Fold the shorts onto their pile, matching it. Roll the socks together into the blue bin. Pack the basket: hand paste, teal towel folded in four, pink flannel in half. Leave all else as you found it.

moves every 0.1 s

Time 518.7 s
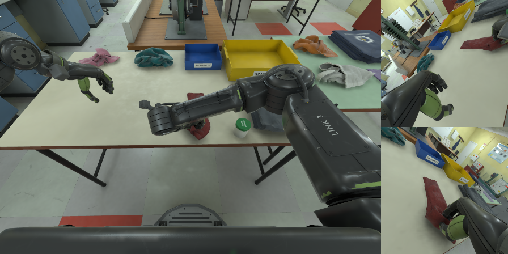C554 R496618337508599510559487580003t516541622i520559625m504560624r487556621l472558609e549554316 L418589349500600500448500415040t515480624i521426625m504426625r487425622l473423609e369556265 E500554

R506487506488493509500t501509497r500499500
R506487509488491508500
R507490510488490507500i500491497m500497499l500499500 L501499499
R507491511489490506500m500496499r500499500
R507492511490490506500t500510496
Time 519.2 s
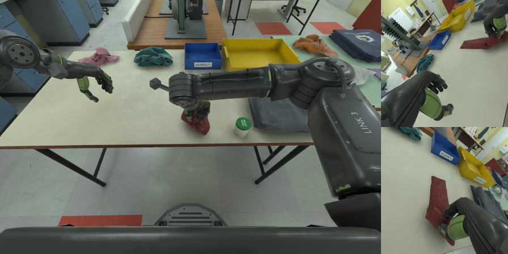C554 R498612342495599488544513589003t517541622i521559625m504559625r487555621l472557609e564551315 L418589349500600500448500415040t515480624i521426625m504426625r487425622l473423609e369556265 E500554

R507494511490491506500
R507496510492492505500l500499500
R505498506495496503500
hold
R501499499500500501500
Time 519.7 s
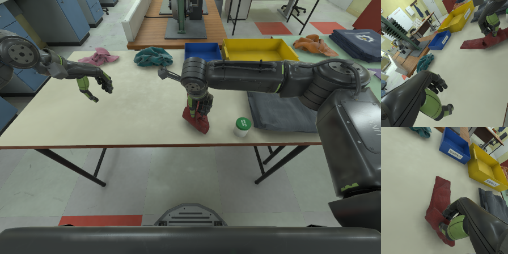C554 R500611345491597477535525590003t517541622i521558625m504558625r487554621l472556609e570551314 L418589349500600500448500415040t515480624i521426625m504426625r487425622l473423609e369556265 E500554

Rt500511496r500499500
R501499499
Ri499491497
hold
hold
Rm501496499
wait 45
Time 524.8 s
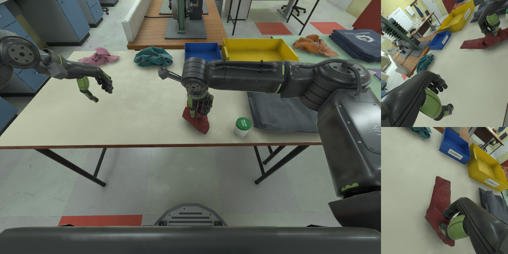C554 R500611345490597477535525590002t517540622i521558625m504558625r487554621l472556609e571551314 L418589349500600500448500415040t515480624i521426625m504426625r487425622l473423609e369556265 E500554

R503499505496496501500
R505500511491492502500
R506501515489490503500e500500500
R505502515489489503500
R504503515489489503500
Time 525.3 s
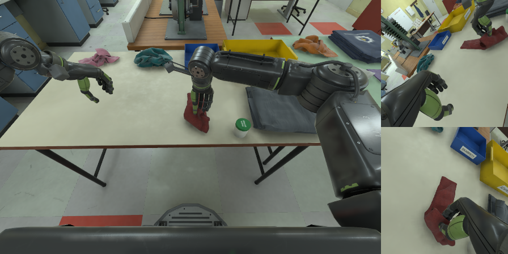C554 R502613351492591459520541589002t517540622i521558625m504558625r487554621l472556609e571553314 L418590349500600500448500415040t515480624i521426625m504426625r487425622l473423609e369556264 E500554

R504507513489489503500
R504509512491490502500i500491497l500499500
R503511510492491501500
R503512507495493501500
R502511504499495500500t500512496
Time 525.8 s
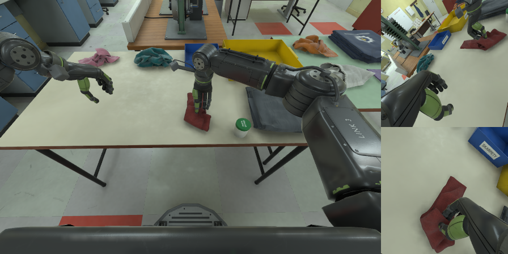C554 R504619357497584445505555584002t517540623i521558625m504558625r487554621l472555609e565557314 L418590349500600500448500415040t515480624i521426625m504426625r487425622l473423609e369556264 E500554

R502506501
Ri499491497
R501499499r500499500
Ri499490497m500496498
R501499499501500500500
R501500500507500500500t499507497i500493498m500498499r500502500l500502500
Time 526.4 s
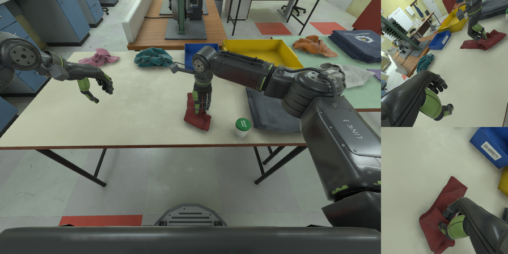C554 R504620357499585447504553585002t517540623i521558626m504558625r487553621l472555609e565558314 L418590349500600500448500415040t515480624i521426625m504426625r487425622l473423609e369556264 E500554

R501500500514500500500t499497500i500500499m500503500r500507501l500507500
R501501500516500500500t498491501i500505499m500505500r500509500l500509500
R501501500515500500500t498490502i500506500m500506501r500510500
R501501500513500500500t498488501i500508500m500506500r500508500l500508500
R501501501512500500500t499489501i500506501m500506501r500507500l500507500e508498498
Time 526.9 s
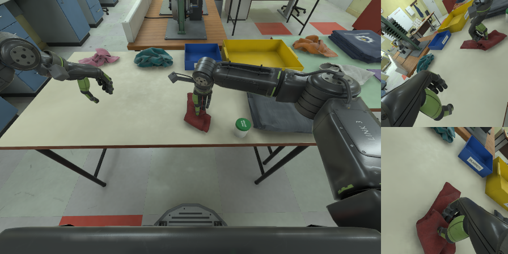C554 R504622359499596472504528596021t515528624i521565625m504564625r487565622l472566609e572558313 L418590349500600500448500415040t515480624i521426625m504426625r487425622l473423609e369556264 E500554

R501502501511500500500t500490500i500505500m500505500r500505500l500506500
R501501501511500500500t500491499i500504500m500505500r500505500l500506500
R501499500511500500500t500493499i500503500m500504500
R501498500511500499500t500493499i500505500m500505500r500505500l500505500
R501497501510501499500
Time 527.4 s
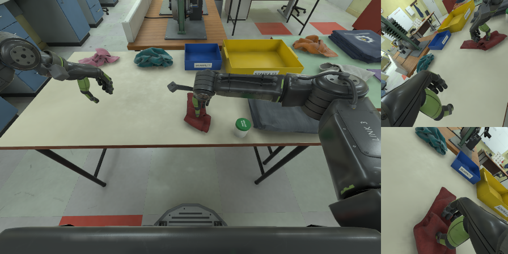C554 R504622360499600492503508600040t514517624i521571625m504572625r487572622l472574609e575557312 L418589349500600500448500415040t515480624i521426625m504426625r487425622l473423609e369556264 E500554

R501497501510501500500t501494500i500505500m500505500r500505500l501505500
R501497501510500500500e501497500
R501497500510500499500t501495500i500505500m500505500r500505500l500505500
R501496500510500499500t501497501
R501497500509500500500t500499501
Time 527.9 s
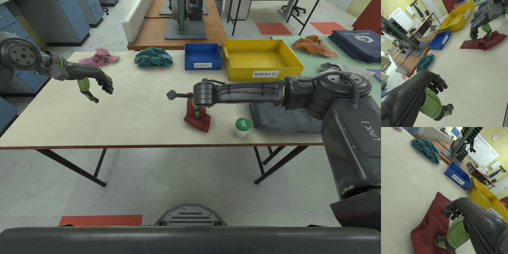C554 R504620362500599511504489599053t515510624i521578625m504578625r487578622l472580609e576557312 L418589349500600500448500415040t515480624i521426625m504426625r487425622l473423609e369556264 E500554

R501498500506500500500t500501501
Rt500503500
Rt500504500
Rt500504500
Rt500504500
hold
Rt500503500
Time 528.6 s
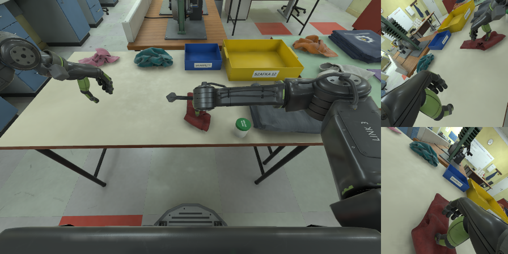C554 R504620362500599514504486599048t515515624i521578625m504579625r487579622l472581609e576557312 L418589349500600500448500415040t515480624i521426625m504426625r487425622l473423609e369556264 E500554

hold
R501492500
R501481499t500499500i500502500m500502500r500502500l500502500
R502474499499500500500
R503472498497501500500t500498500
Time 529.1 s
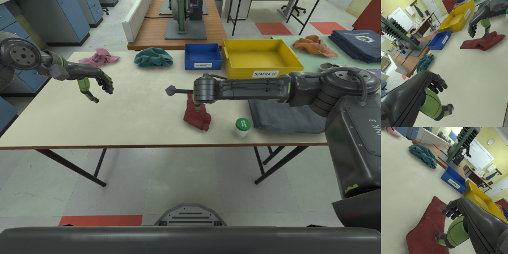C554 R504612362500599513504487599050t515515624i521580625m504580625r487580621l472582610e577554312 L418589349500600500448500415040t515480624i521426625m504426625r487425622l473423609e369556264 E500554

R507473497495502500500t500498500
R513475495493503501500e509483497 Le500500500
R518476493492503501500
R520480491493502500500
R515488493495501500500
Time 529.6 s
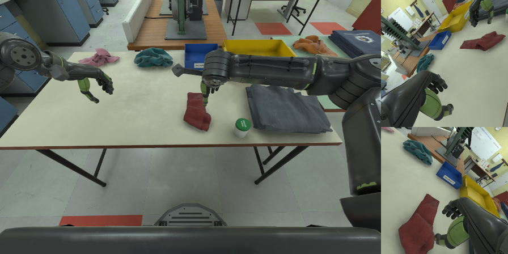C554 R512601359500600501509499600051t515514624i521580625m504580625r487581621l472582610e583547310 L418590349500600500448500415040t515480624i521426625m504426625r487425622l473423609e369557264 E500554

R507494497
hold
hold
R494505491503505499500t500503500i500498500m500497500r501498500l500499500
R489510482507511499500t500504500m500499500r501497500l500497500
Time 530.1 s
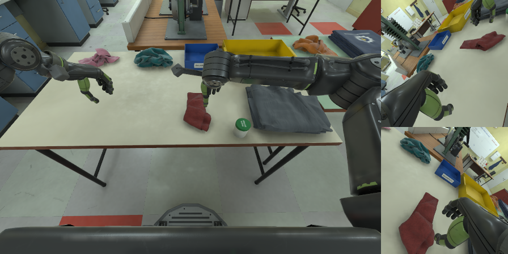C554 R511602356501600503514497599049t515515624i521579625m504579625r487580622l472582610e583546310 L418590349500600500448500415040t515480624i521426625m504426625r487425622l473423609e369557264 E500554

R484514479509514498500t500510499i500495500m500497499r500497500
R483516480510514498500t500503500i500498500m500499500
R482519481510515497500t500508499i500495500m500496500e460511511
R482521482510515496500t500496500i500501500m500499500e456515509
R486522488508512496500i500501500e464518506 Le500499500
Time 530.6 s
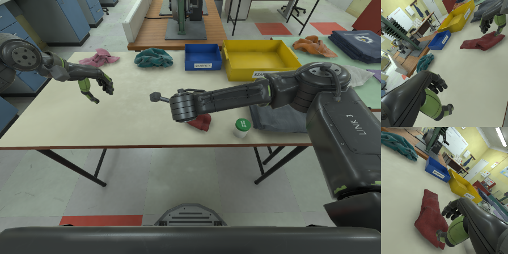C554 R502613347509598520539478590040t515521624i521575625m504576625r487578622l472580609e565554315 L418590349500600500448500415040t515480624i521426625m504426625r487425622l473423609e369557264 E500554

R493524493506508498500m500501500e475519502
R499528497503504499500e487519500
R501524499
R501516499
R501505499
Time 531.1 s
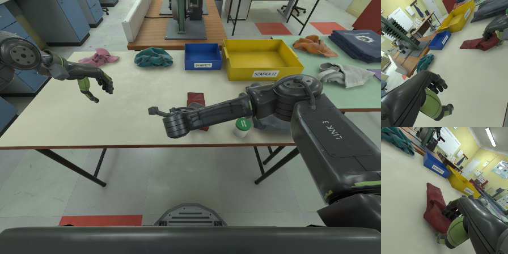C554 R501623346511597523543474586045t515517624i521577625m504577625r487578622l472580609e558561315 L418589349500600500448500415040t515480624i521426625m504426625r487425622l473423609e369556264 E500554

hold
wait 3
R500500499
R500501499
R501501499
R501501499i500499500
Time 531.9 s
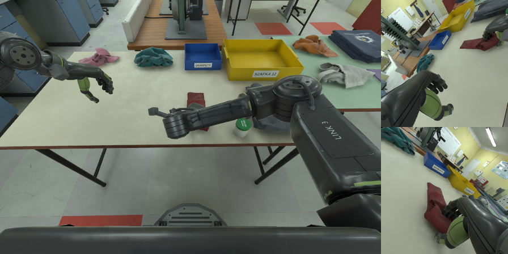C554 R501623347511597523543474586045t515517624i521577625m504577625r487578622l472580609e558561315 L418589349500600500448500415040t515480624i521426625m504426625r487425622l473423609e369556265 E500554

R501502499
R501499499
Rt500500501
R501499500
hold
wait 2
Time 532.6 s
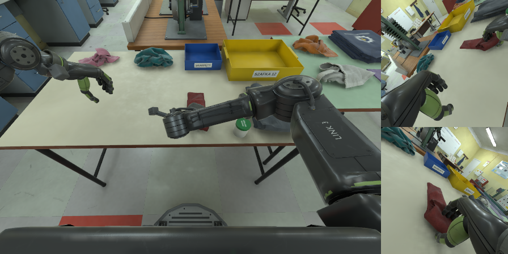C554 R501623347511597523543474587045t515517625i521577625m504577625r487578622l472580609e558562315 L418589349500600500448500415040t515480624i521426625m504426625r487425622l473423609e369556265 E500554

R501500500t500502499i500498500m500498500r500498500l500498500
R501500500501499499500t500505499m500499500r500494500l500494500
R502500501502499499500t501511498i500495499m500498499
R501499501503499499500t501516497i500492499m500496499
R501499500503499499500t501516497i500491499m500495499r500497500l500497500
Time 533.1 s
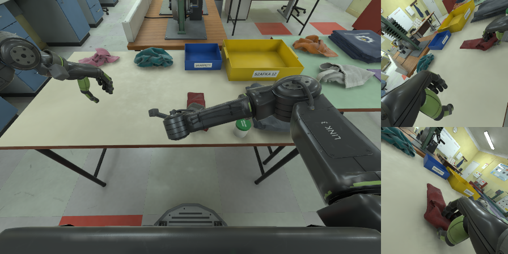C554 R501623347513596526541471586027t516530622i521571625m504573624r487572622l472574609e557561315 L418589349500600500448500415040t515480624i521426625m504426625r487425622l473423609e369556265 E500554

R501499500502499499500t501512498i500493499m500495500r500497500l500497500
R501500500502500499500t500508499i500494499m500495500r500496500l500495500
R501500500503500498500t500505499i500494499m500495500r500495500l500495500
R501500500504499498500t500505499m500495500r500495500l500495500
R502499500504499499500i500495500m500496500r500496500l501496500
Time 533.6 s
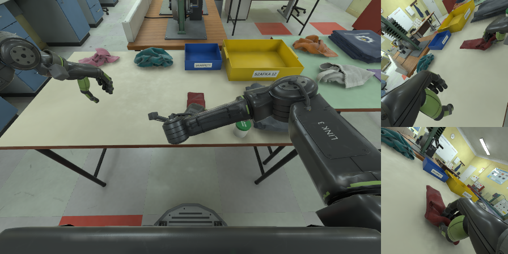C554 R501624348515594532539465585009t516540621i521563624m504566624r487565622l472567610e556562315 L418589349500600500448500415040t515480624i521426625m504426625r487425622l473423609e369556265 E500554

R502499500504499499500t500504499i500496500m500497500r500496500l501497500
R502500500504500498500t500504499i500495499m500497499r500497500l500497500
R501500500505500497500t500505499i500495499m500497500r500497500l500497500
R501499500505499498500r500497500
R501499500503499499500t500505499i499495499m500497500l500498500
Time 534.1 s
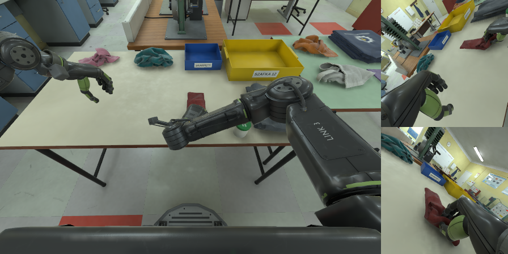C554 R502624349518590539537457582005t516541621i521561624m504563625r487561622l473563610e554562315 L418589349500600500448500415040t515480624i521426625m504426625r487425622l473423609e369556265 E500554

Rt500503499r500498500l500498500
Rt500500501i500497500r500498500l500498500
Rt500501500l500498500
Rt501507497i500494498m500497499r500498500
Rt501510497i500493498m500496500r500498500l500498500
Rm500496499
Rm500497499
Rt500510497i499492498m500496499r500498500l500498500
Rt500510496
Ri499491497
Rt501511496i500490497m500495498r500499500l500499500
Rr500499500
hold
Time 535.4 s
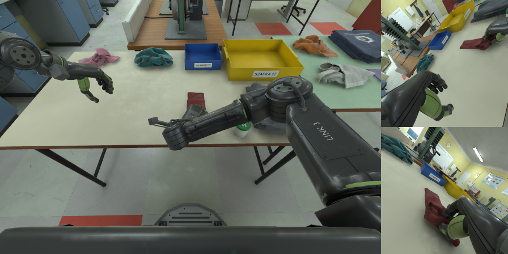C554 R502624349518590540537457582003t516541623i522560625m504559625r487555622l472556610e554562315 L418589349500600500448500415040t515480624i521426625m504426625r487425622l473423609e369556265 E500554

Rl500499500
Rr500499500
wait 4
R502494501495499502500
R503487503489497504500
R504483505486496506500e522483500
R504483506485495507500e522482499
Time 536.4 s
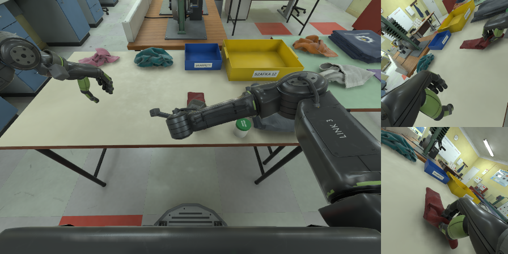C554 R502620350512595527536470588003t517541623i522559625m504559625r487554622l472556610e561558315 L418589349500600500448500415040t515480624i521426625m504426625r487425622l473423609e369556265 E500554

R503484507485494506500
R502485508484494506500
R502486511484493505500
R502488513484491505500t500512495
R503490515485491504500
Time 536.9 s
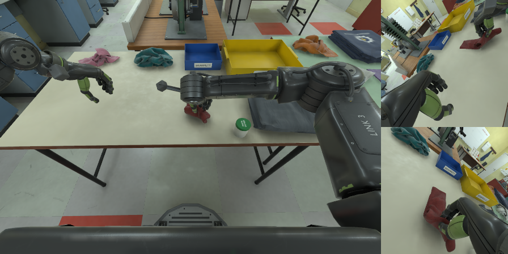C554 R502613354501600498525501597003t517541623i522559625m504559625r487554622l472556610e570552314 L418589349500600500448500415040t515480624i521426625m504426625r487425622l473423609e369556264 E500554

R503491516486492504500
R501493515487492504500
R501495513488493503500
R501497507493496502500
R501498502
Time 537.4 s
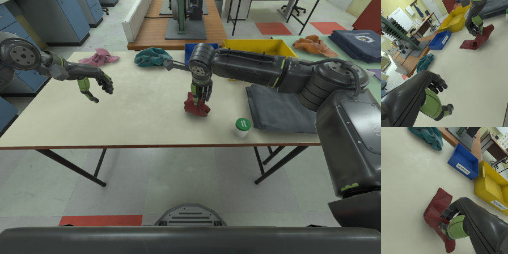C554 R503610361497597476513525596003t517541623i522559625m504558624r487554622l472556610e570552314 L418590349500600500448500415040t515480624i521426625m504426625r487425622l473423609e369556264 E500554

hold
hold
hold
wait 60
R500499505497497500500
R500500511494495500500
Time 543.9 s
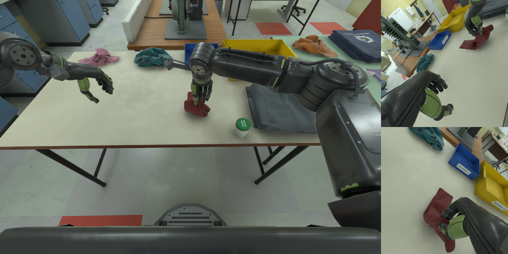C554 R503610362497597474511526596003t517541623i522559625m504558624r487554622l472556610e570552314 L418589349500600500448500415040t515480624i521426625m504426625r487425622l473423609e369556264 E500554

R500501514492493501500
R500502514492492501500
R500503515492493501500
R500504515492493500500
R499506514492493500500
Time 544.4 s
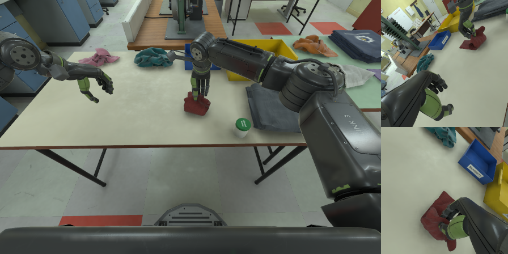C554 R502612370501591459499541591003t517541623i522559625m504558624r487554622l472556610e560554315 L418589349500600500448500415040t515480624i521426625m504426625r487425622l473423609e369556264 E500554

R499509513493494500500i499491497
R500511511494495500500
R501511508496495500500
R501511504
R501510502500498500500
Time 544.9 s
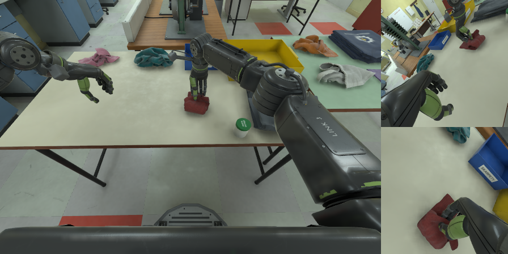C554 R502618375506587450491550586003t517541623i521559625m504558624r487554622l472556610e546557315 L418590349500600500448500415040t515480624i521426625m504426625r487425622l473423609e369556264 E500554

R501506501
hold
R501499499
hold
hold
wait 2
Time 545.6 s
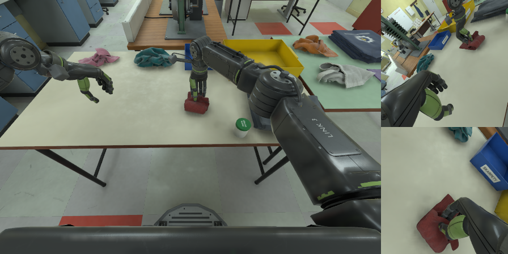C554 R502620376506587450490550586003t517541623i521559625m504558624r487554622l472556610e545558315 L418589349500600500448500415040t515480624i521426625m504426625r487425622l473423609e369556264 E500554

R501500499507501501500t500511496
R501500500514501501500t499504498i500496498m500499500r500503500l500503500e535497501
R502501499515501502500t499495501i500501500m500503501r500507500l500506500
R501500499513500502500t498489502i500505500m500506501r501508499l500508500
R501501500512500502500t498487501i500507500m500508500r500509500l500507500
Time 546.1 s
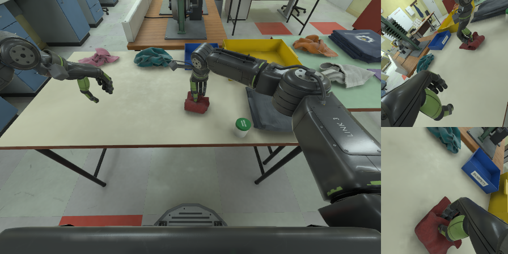C554 R502620377504596471489529595013t515534624i521562625m504562625r488561621l472562610e558557315 L418589349500600500448500415040t515480624i521426625m504426625r487425622l473423609e369556264 E500554

R500501501511500501500t499488501i500506500m500505500r500506500l500507500
R500501500510500501500t500488500i500506500m500505500r500507500l500507500
R501501500510500501500t500489500i500505500m500504500r500506500l500507500
R502500501510500502500t500491499i500504500m500504500r500505500l500506500
R501498501510500502500t500491499i500505500m500505500r500505500l500506500
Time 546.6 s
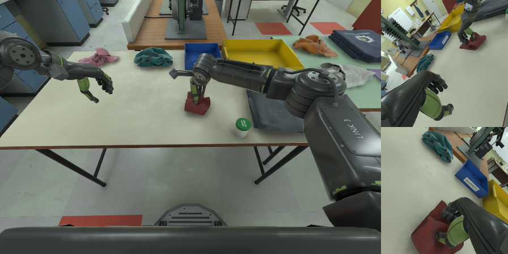C554 R502621379501599490489510599036t515518624i521570625m504570625r487571622l472572610e566558314 L418589349500600500448500415040t515480624i521426625m504426625r487425622l473423609e369556264 E500554

R501497500510500501500r500504500
R500497500510500501500t500494500i500505500m500505500r500505500l500505500
R501497501509500501500
R501498501509500501500t501495500i500505500m500505500r500505500l500505500
R501498500509501501500t501497500e504500499
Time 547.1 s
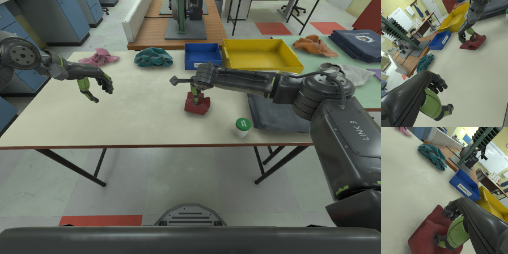C554 R501620380499600508489492599050t515511623i521577625m504577625r487577622l472579610e570559313 L418589349500600500448500415040t515480624i521426625m504426625r487425622l473423609e369556264 E500554

R501497500508501501500t501499501
R501496500506500500500
Rt500502501
Rt500503500
Rt500504500
Rt500504500
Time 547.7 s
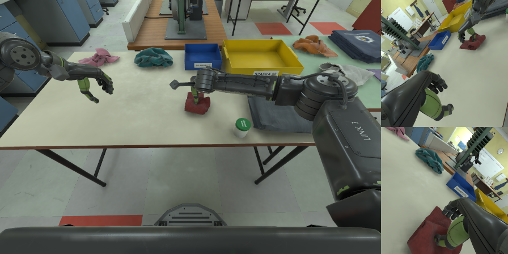C554 R502620380499599514489486598050t515513624i521578625m504578625r487579622l472581610e572559313 L418590349500600500448500415040t515480624i521426625m504426625r487425622l473423609e369556264 E500554

hold
Rt500503500
Rt500497500i500505500m500505500r500505500l500505500
R501489499t500495500i500506500m500506500r500506500l501505500
R501478499i500504500m500504500r500504500
R502472499498500500500t500484499i500512500m500513500r500512500l501509498
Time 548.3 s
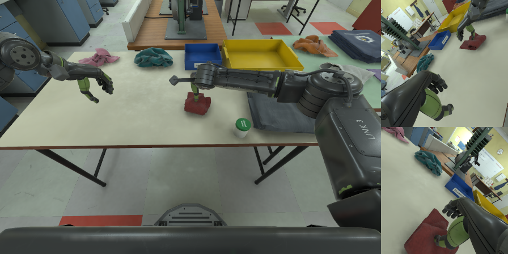C554 R502614380499599514489486598058t515510624i521583625m504583625r487584622l473586610e572557313 L418590349500600500448500415040t515480624i521426625m504426625r487425622l473423609e369556264 E500554

R504471498496501500500t500488500i500511500r500511500l500508498
R509472495495503500500e504482500
R515475491493503500500t500498500l499503499e509481497
R521479488492503500500
R522482488493503500500l500502499
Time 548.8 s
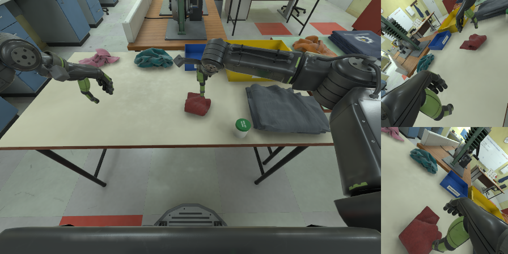C554 R509602376499600502494498600080t515499624i521594625m503595625r487595622l472595607e577548312 L418590349500600500448500415040t515480624i521426625m504426625r487425622l473423609e369556264 E500554

R515490491
hold
hold
hold
hold
hold
